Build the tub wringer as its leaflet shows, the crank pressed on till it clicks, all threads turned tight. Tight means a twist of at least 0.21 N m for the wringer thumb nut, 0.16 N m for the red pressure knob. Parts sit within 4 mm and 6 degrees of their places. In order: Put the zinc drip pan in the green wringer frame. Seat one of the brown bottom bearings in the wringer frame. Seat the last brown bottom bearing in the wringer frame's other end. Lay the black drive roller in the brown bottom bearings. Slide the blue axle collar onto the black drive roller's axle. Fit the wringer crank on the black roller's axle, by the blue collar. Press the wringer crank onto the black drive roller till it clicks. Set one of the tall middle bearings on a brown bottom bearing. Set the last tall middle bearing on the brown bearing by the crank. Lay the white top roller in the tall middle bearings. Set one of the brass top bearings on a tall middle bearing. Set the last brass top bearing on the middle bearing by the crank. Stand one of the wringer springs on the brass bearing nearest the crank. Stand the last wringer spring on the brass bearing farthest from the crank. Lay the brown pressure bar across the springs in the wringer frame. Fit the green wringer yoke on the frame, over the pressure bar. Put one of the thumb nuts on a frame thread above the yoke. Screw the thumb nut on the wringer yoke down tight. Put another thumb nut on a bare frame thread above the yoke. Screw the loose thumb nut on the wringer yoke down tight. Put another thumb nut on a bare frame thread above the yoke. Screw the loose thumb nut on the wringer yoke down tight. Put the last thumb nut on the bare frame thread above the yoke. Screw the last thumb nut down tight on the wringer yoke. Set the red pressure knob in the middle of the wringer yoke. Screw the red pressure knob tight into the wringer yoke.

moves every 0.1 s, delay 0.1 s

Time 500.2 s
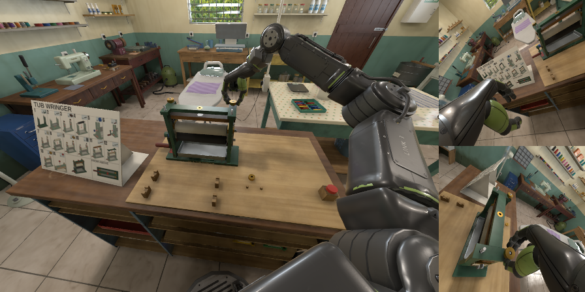C543 R510561380501600499417501555021t515529624i524566625m506565625r490540565l479540559e583536320 L387546270501600499514499401040t514480624i524426626m507425625r490460566l478460559e367542190 E477542

R499499499500551500500i498485495m499486494r500500497l501500497
R499499499500554499500t503523492m499487495r500500497
R499499499500556499500t503521493i498487496m500489496l500500498
R499499499500557499500t503519494i498489497m500491497r500500497l500500498e460476509
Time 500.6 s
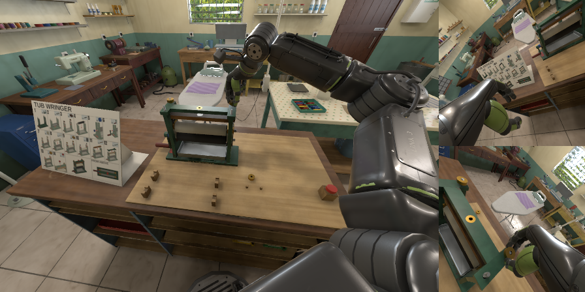C543 R510561380500600498478502598018t514531623i524564625m506563624r490540561l479540555e580531320 L387546271501600499514499401040t514480624i524426626m507425625r490460566l478460559e367542190 E477542

R499500500500559499500t504517495i498490497m500492497l500500498
R499500500500560499500t504515495i498491497r500501497l500501498e445480508
R499501500499560499500t504514496i499492498m500493498l500501498e439474502
R499501500499559499500t504513496i499493498m500494498e435475496
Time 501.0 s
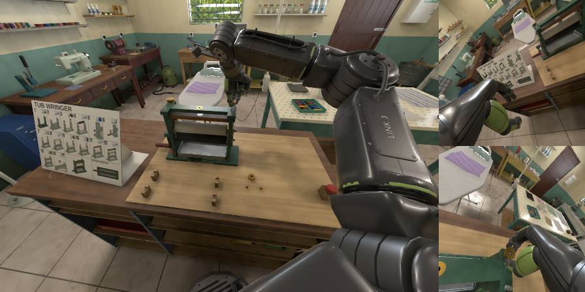C543 R510561380500600499560501580019t514530624i524564625m506563625r490540558l479540553e562523324 L387546271501600499514499401040t514480624i524426626m507425625r490460566l478460559e367542190 E477542

R500500500500550499500r499501499l500501499
R500499500500528499500l500501499
R500500500500509500500t504514496i499492498m500493497r499501499
Rt504515496m500492497r500501499
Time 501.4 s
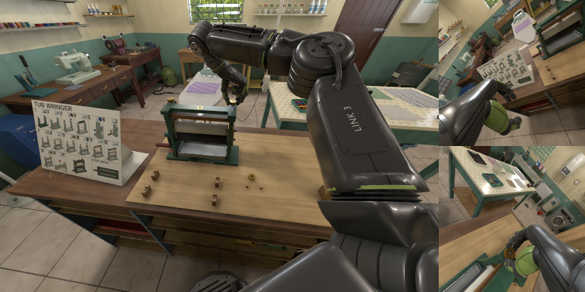C543 R510561380501600499597500525019t514530623i524564625m506564625r490541557l478541551e542517323 L387546271501600499514499401040t514480624i524426626m507425625r490460566l478460559e368542190 E477542

Rr500502499
Rt502509498i499495499m500495499r500501500
R500499500t500502500i500499500m500499500r500499500
R501498500499491500500t500498500i500502500m500502500
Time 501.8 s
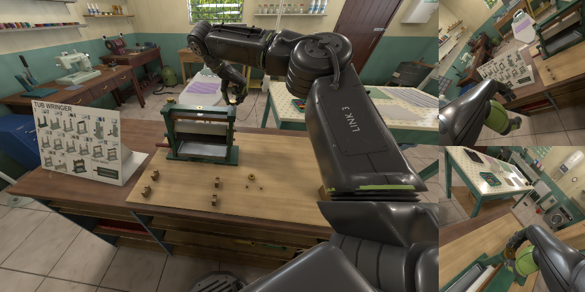C543 R510561380500600500597500523019t514530624i524564625m506564625r490543556l478542551e541517323 L387546271501600499514499401040t514480624i524426626m507425625r490460566l478460559e367542190 E477542

R501498500499468500500t500496500i500504500m500504500r500499500e529489495
R502499499500449500500
R503499498500442501500
R502498497500441501500i500501500m500502500r500499502l500499501e556505490
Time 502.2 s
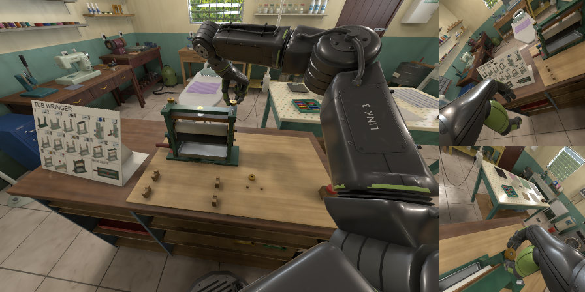C543 R510561380501600499579500561027t514526624i524568626m506568626r490542556l478542551e553515321 L388546270501600499514499401040t514480624i524426626m507425625r490460566l478460559e368542190 E477542

R502498498500441500500t501499501i500501500r500498503l500499504
R502499499500442500500r500499506l500499503
R502499500500443501500r500500504l501499505e540522492
R502499500500446501500t501499500r500500503l500500503
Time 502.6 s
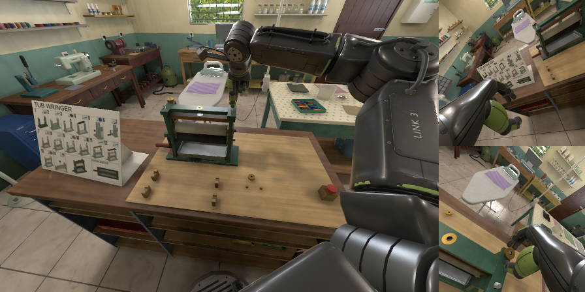C543 R510561380501600499505501600030t514525625i524569626m506570626r490540560l478541554e575520318 L387546270501600499514499401040t514480624i524426626m507425625r490460566l478460559e367542190 E477542

R502498500500449501500r500500502l500500503
R502499500500451501500t501503500i500498500m500498500r500500504l501499503
R501499501500452501500t500506500i500494500m500494500
R501499501500452501500
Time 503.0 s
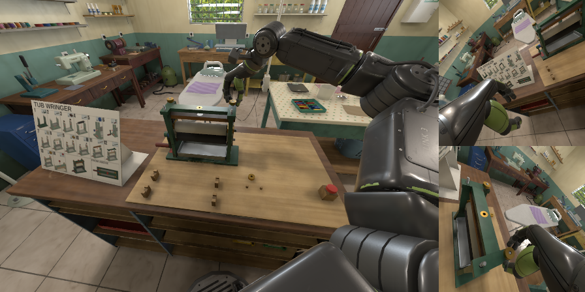C543 R510561380502600499433502575030t515524625i524569626m506569626r490540564l478540558e584528316 L387546271501600499514499401040t514480624i524426626m507425625r490460566l478460559e367542190 E477542

R501499500500457501500t500502499i500498499m500499499
R501500499500475501500t501507497i499495498m500498498r500500499l500500499
R501499498500498500500t501514495i498492497m500495497r500500497l500500497
R501498498500523499500t502521493i498489497m500491497
